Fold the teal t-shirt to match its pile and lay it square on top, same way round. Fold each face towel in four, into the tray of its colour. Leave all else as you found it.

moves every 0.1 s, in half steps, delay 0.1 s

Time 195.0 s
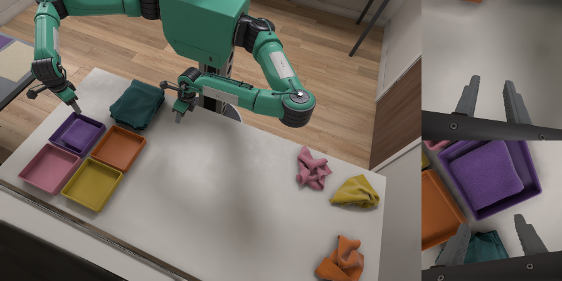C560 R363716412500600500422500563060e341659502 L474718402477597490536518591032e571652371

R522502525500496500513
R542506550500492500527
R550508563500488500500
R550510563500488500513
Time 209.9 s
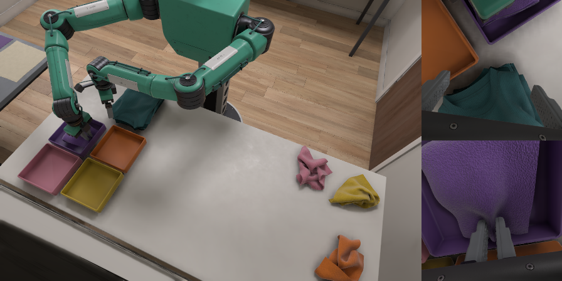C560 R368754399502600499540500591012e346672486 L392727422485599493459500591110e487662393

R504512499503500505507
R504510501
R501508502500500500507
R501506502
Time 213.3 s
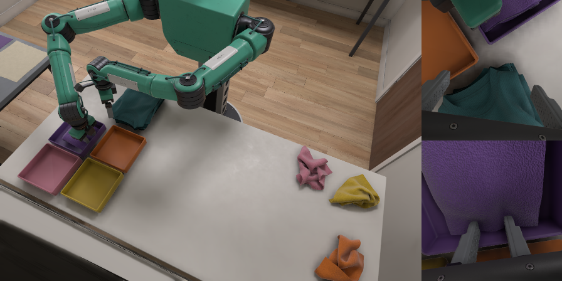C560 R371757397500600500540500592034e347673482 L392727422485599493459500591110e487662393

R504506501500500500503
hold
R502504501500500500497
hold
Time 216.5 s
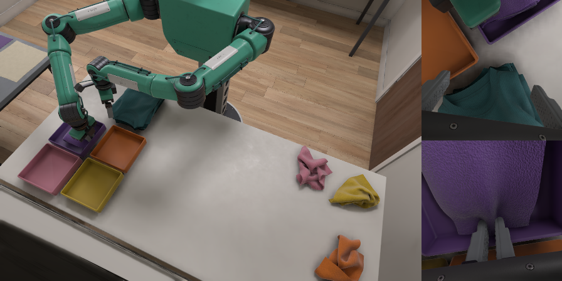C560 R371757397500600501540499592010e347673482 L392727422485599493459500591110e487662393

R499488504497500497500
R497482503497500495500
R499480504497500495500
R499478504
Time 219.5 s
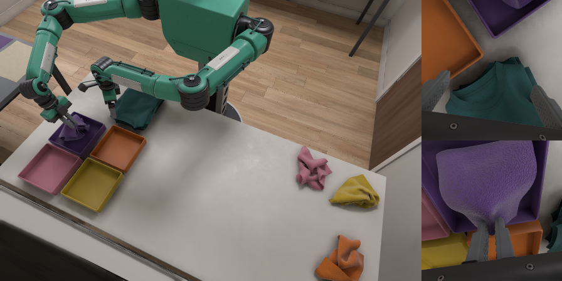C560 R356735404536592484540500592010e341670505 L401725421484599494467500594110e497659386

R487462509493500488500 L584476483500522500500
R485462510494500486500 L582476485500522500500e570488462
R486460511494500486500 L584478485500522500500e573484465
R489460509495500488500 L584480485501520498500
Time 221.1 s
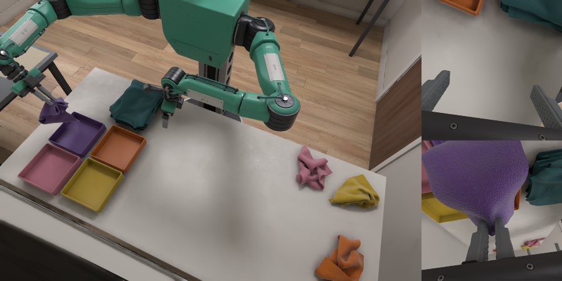C560 R351699408557579476540500592010e340664513 L470714402483598504525500597110e567654370

R522450502499500498500 L581496474500512500500
R523450501 L581498474500510500500
R522450502499500498500 L581496472501510498500
R522450502499500498500 L581496474501512498500
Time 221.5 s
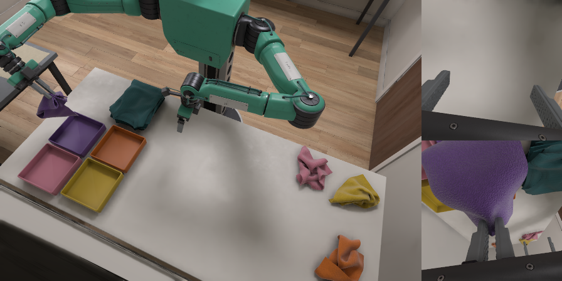C560 R354691409558578475540500592010e340661513 L484714397483598506532500595110e586656374

R522450502499500498500 L579496473500512500500e583500535
R527454502 L579496473498512499500
R545472497 L569496479500508500500
R564490490 L555498483501506502500
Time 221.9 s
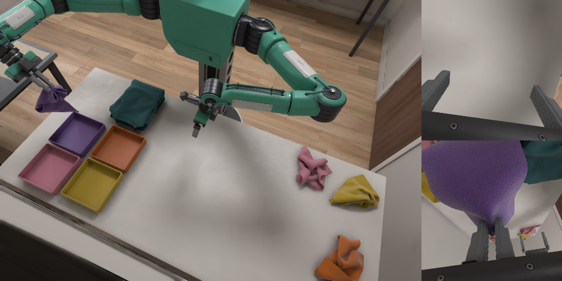C560 R359681409559577475540500592010e340659513 L500713391484598507541500591110e604657382

R571502486e502494488 L549500483501504502500
R573502486 L548498485501504502500
R572500488 L548498487501504502500
R572500490 L548498487501504502500
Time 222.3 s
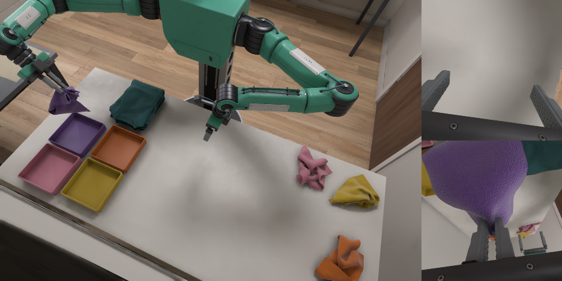C560 R374682406559577475540500592010e340658511 L511713387482598509544500590110e615659389

R572502490 L548498485501504502500
R572502488 L548496485501506504500
R572500488 L548496485501506504500
R572500488 L548498485501504502500
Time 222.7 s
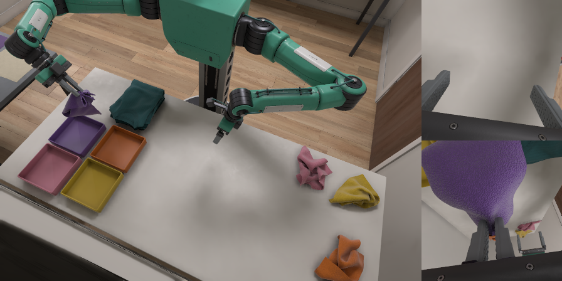C560 R389682403559577475540500592010e340658506 L521713384480597511547500588110e624660397

R572502488e505494468 L548498485501504502500
R572502488e505492468 L550498488501504502500
R572502490e508490465 L550498488501504502500
R572502490 L548498487501504502500e529506536
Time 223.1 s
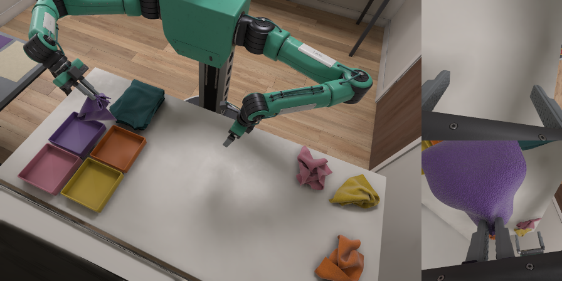C560 R406683400559577475540500592010e342657500 L532713381478597513550500587110e632661406

R572502488 L548496485501504502500
R572498488 L546494485501506502500
R572504490 L548500487503506503500
R572502488 L548498487501504504500
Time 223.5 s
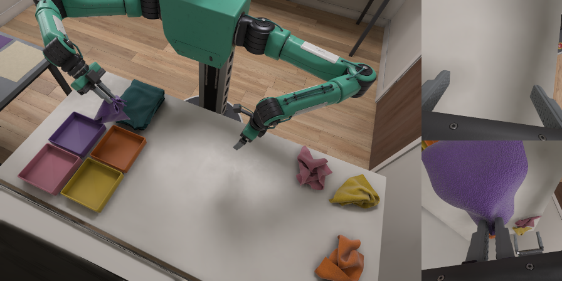C560 R419684397559577475540500592010e344655491 L541712378476596515553500585110e637662413

R572502488 L548496487501504502500
R565500490 L543496488501504502500
R541498495 L527498493
hold
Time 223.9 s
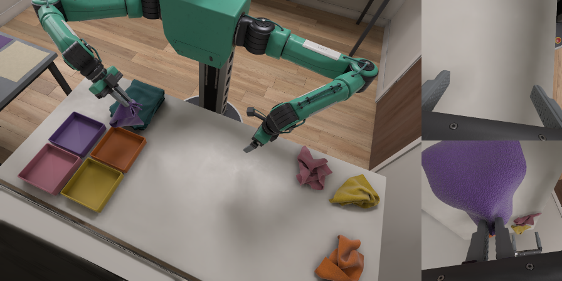C560 R434685394559577475540500592010e347654483 L551712374474595517555500583110e641662419

R499498504
hold
L499498502
hold
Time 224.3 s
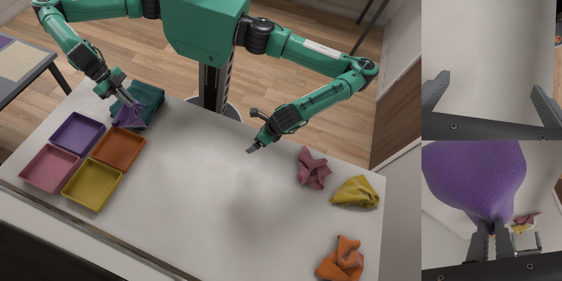C560 R434685394559577475540500592010e347654483 L550712374474595517555500583110e641662419

L499498502
R499500504
hold
hold
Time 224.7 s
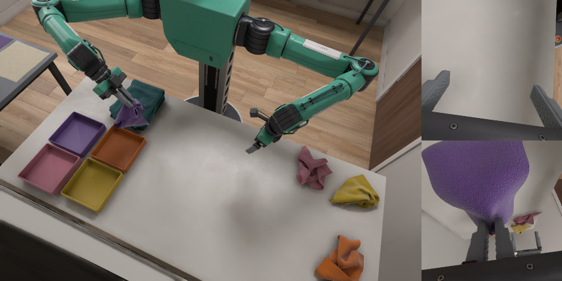C560 R434685394559577475540500592010e347654483 L551712374474595517555500583110e641662419

hold
hold
hold
hold
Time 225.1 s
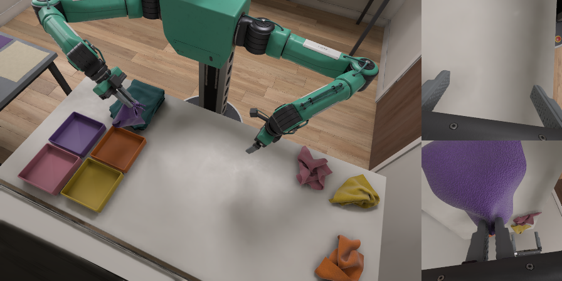C560 R434685394559577475540500592010e347654483 L551712374474595517555500583110e641662419

hold
hold
hold
hold
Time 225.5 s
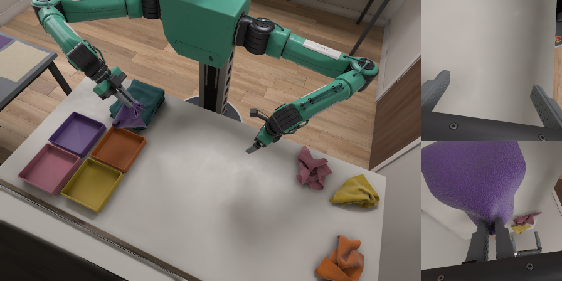C560 R434685394559577475540500592010e347654483 L551712374474595517555500583110e641662419

hold
hold
hold
hold
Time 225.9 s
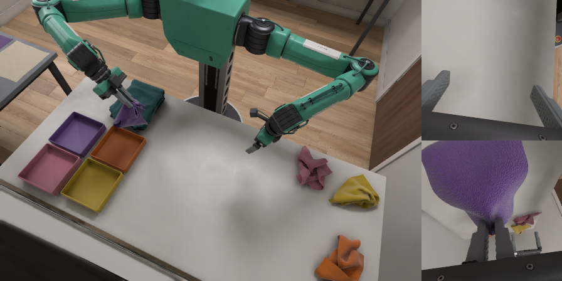C560 R434685394559577475540500592010e347654483 L551712374474595517555500583110e641662419

hold
hold
hold
hold
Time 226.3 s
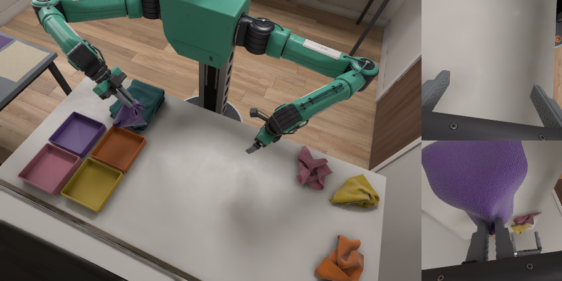C560 R434685394559577475540500592010e347654483 L551712374474595517555500583110e641662419

hold
hold
hold
hold
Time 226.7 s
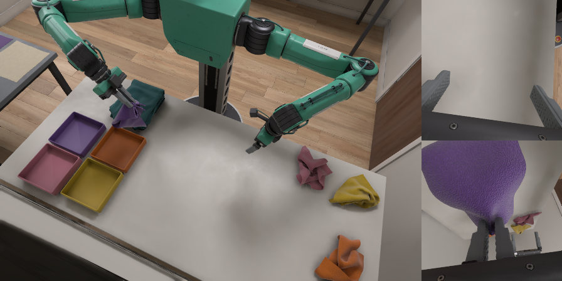C560 R434685394559577475540500592010e347654483 L551712374474595517555500583110e641662419

hold
hold
hold
hold
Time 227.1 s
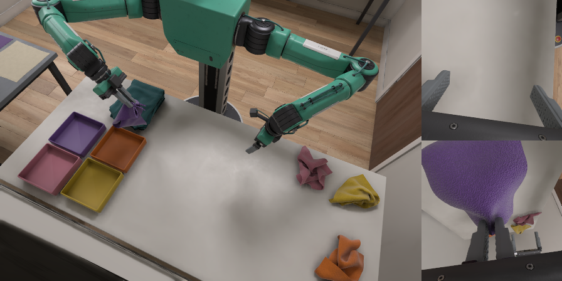C560 R434685394559577475540500592010e347654483 L551712374474595517555500583110e641662419

hold
hold
hold
hold
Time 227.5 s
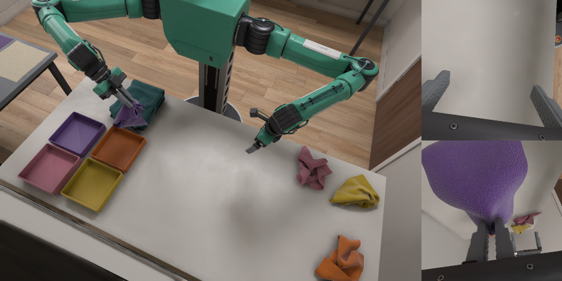C560 R434685394559577475540500592010e347654483 L551712374474595517555500583110e641662419

hold
hold
hold
hold
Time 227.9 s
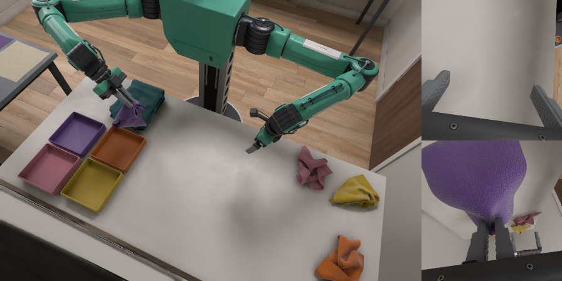C560 R434685394559577475540500592010e347654483 L551712374474595517555500583110e641662419

hold
hold
hold
hold
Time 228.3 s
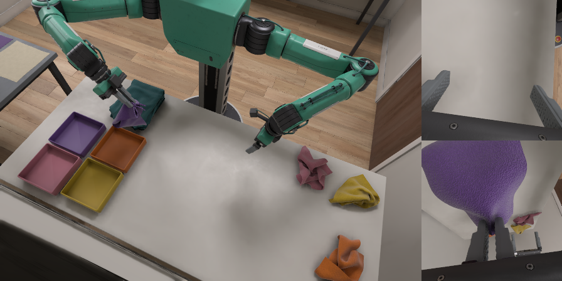C560 R434685394559577475540500592010e347654483 L551712374474595517555500583110e641662419

hold
R516504496
R532512491
R541518487 L499498502
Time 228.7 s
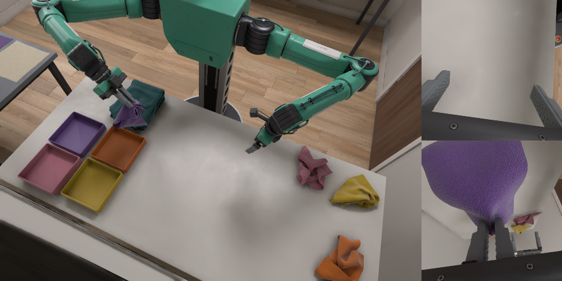C560 R437686394559577475540500592010e348654480 L550712374474595517555500583110e641662419

R541518487
R539516487
R537516488
R529520492499502502500
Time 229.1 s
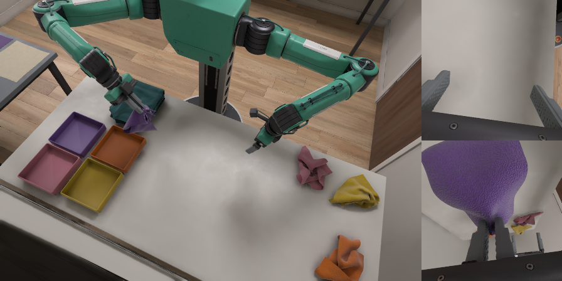C560 R445689390559577475540500592010e351655473 L550712374474595517555500583110e641662419

R520522496
R516522496499500502500
R514524496501500502500
R514524496501500502500
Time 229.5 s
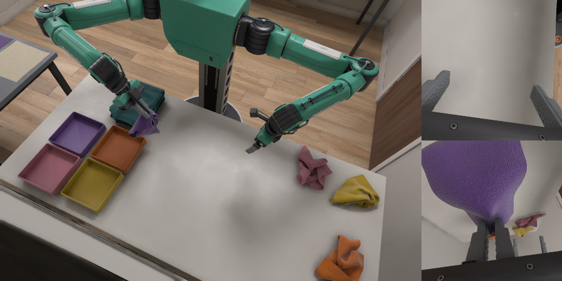C560 R450695388557578475540500592010e354656469 L550712374474595517555500583110e641662419

R516524494501500502500
R521524494501500504500e519498472
R525524495502500507500e522492469
R527524493502500507500
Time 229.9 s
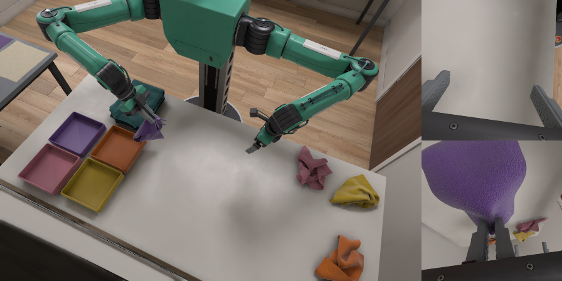C560 R454700387555580476540500592010e357656464 L550712374474595517555500583110e641662419

R525526493502500507500
R525526493502500507500
R527526493504500507500
R528528491503500509500
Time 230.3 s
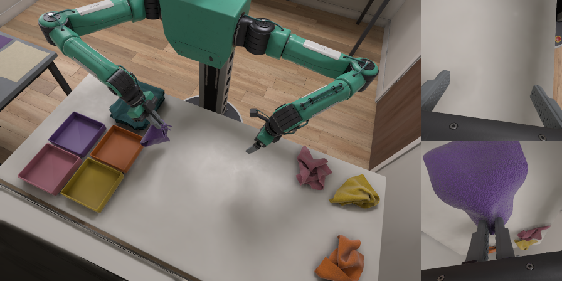C560 R460707384551584478540500592010e362656457 L550712374474595517555500583110e641663419

R530530490503500509500
R531530488503500509500
R528532490503502509500
R530532490503500509500
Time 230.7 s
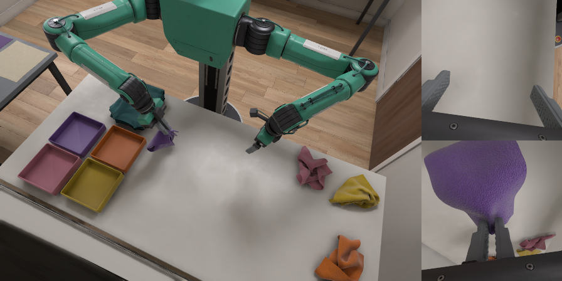C560 R466713382545587481540499592010e369656449 L551712374474595517555500583110e641663419

R530532490503500509500
R530532490503500509500
R529530488502500509500
R531530488502500509500e543498467
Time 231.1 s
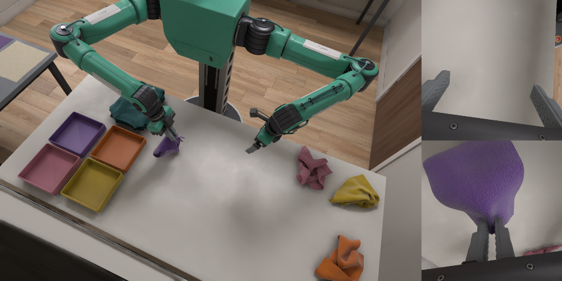C560 R473720379539590483540500592010e377657442 L551712374474595517555500583110e641663419

R530532490503500509500
R530530490503500509500
R530530490503500509500
R528530490503500509500
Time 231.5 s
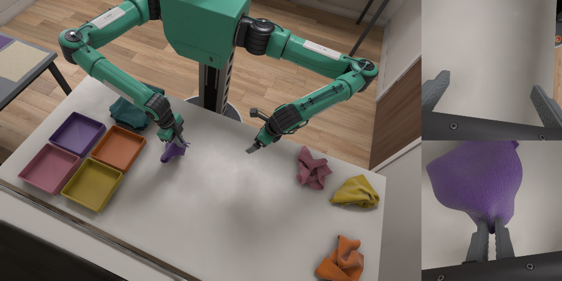C560 R479727376533593486540500592010e387657435 L551712374474595517555500583110e641663419

R529530488503500509500
R530530490503500509500
R530530490503502509500
R528528490503502509500
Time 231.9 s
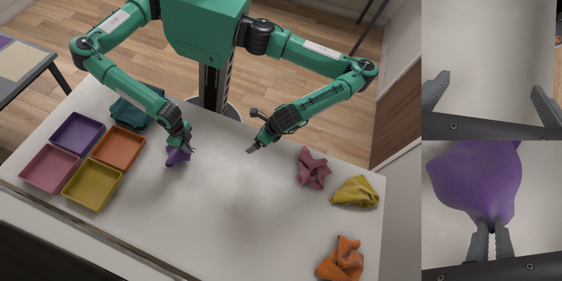C560 R487735373526596489540499592010e397659429 L551712374474595517555500583110e640663419

R528528490503500509500
R528528490503500509500
R528528490503500509500
R528526490503500509500
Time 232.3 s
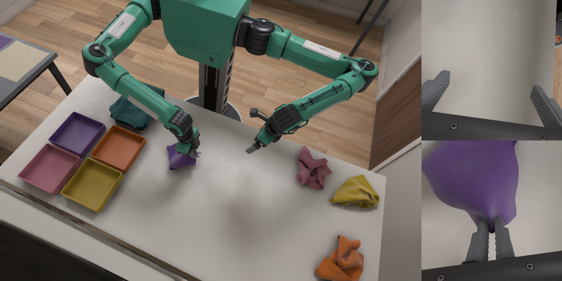C560 R492740370520598492540499591010e408662425 L551712374474595517555500583110e640663419

R530528490503500509500
R530528490502500509500
R528528490503500511500
R528526490503500511500
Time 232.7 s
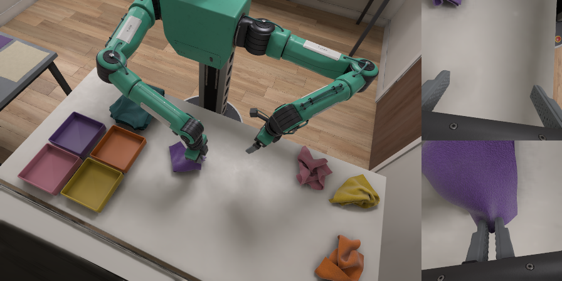C560 R498747368513599495540499592010e419666422 L551712374474595517555500583110e640663419

R528526490503500509500
R521522494502500507500
R513518498502500507500
R509518498502500507500
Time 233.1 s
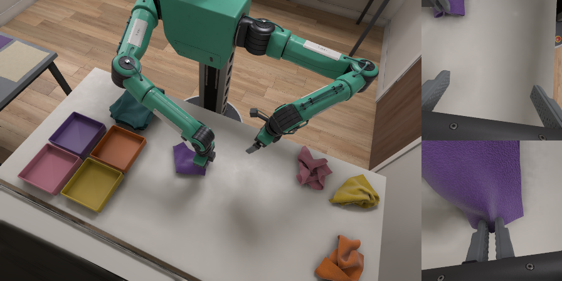C560 R503753365507600498540499592010e429669420 L551712374474595517555500583110e640663419

R509518497502500507500
R509518497502500507500
R509516498502500507500
R506508502501500504500
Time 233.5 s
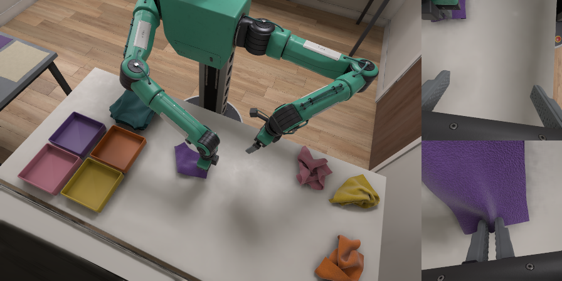C560 R506757364501600500540499592010e436672420 L551712374474595517555500583110e640663419

hold
hold
hold
R499502502
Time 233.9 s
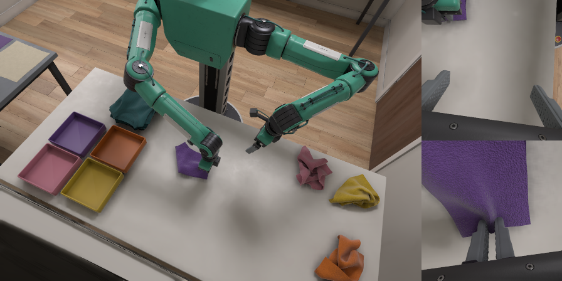C560 R506758364500600500540500592010e437672420 L550712374474595517555500583110e640663419

R499506502500500500509
hold
hold
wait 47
R499502504500500500508
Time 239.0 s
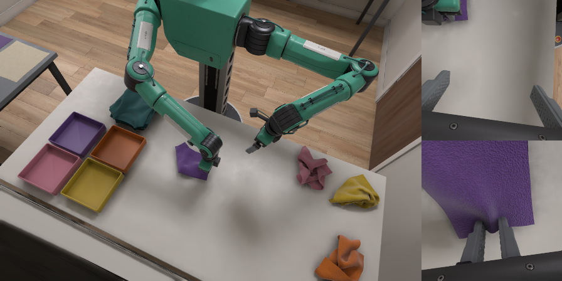C560 R506758364500600500540500592019e437673420 L551712374474595517555500583110e640663419

hold
R499502504500500500510
hold
R499498504
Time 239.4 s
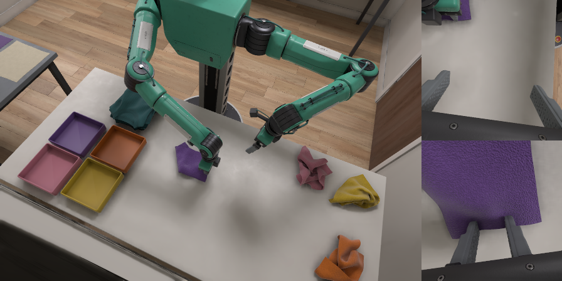C560 R506758364500600501540499592036e438673420 L551712374474595517555500583110e640663419

R499488504
R497476503
R496466505
R496464505
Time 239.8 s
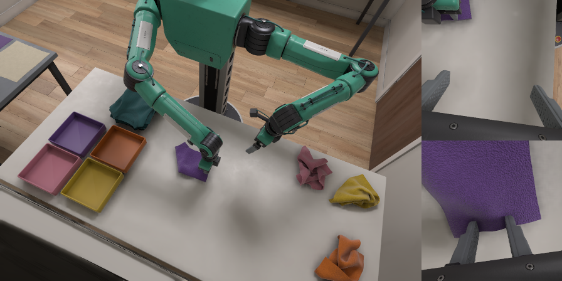C560 R506755364500600501540500592036e436670420 L551712374474595517555500583110e640663419

R496464505
R493464504500500500504
R475454515
R454444530500500500505
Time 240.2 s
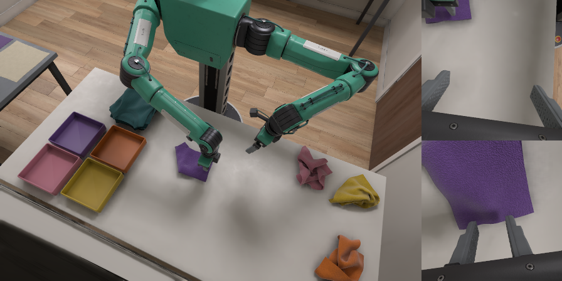C560 R505748365500600501540500592040e432665420 L551712374474595517555500583110e640663419

R441436537
R441436539500500500505
R445436538
R445438538502500501505e438452519
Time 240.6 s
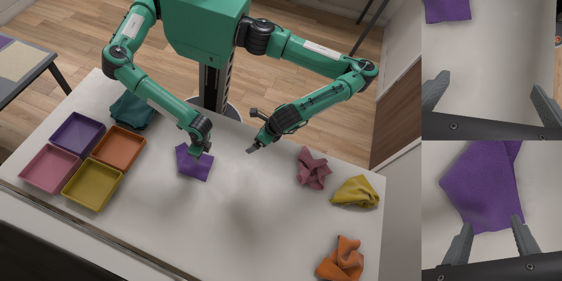C560 R493735372500600500540500592051e416654423 L550712374474595517555500583110e640663419

R443438537e441450522
R443436537500500500504e440454526
R443436537
R446440534
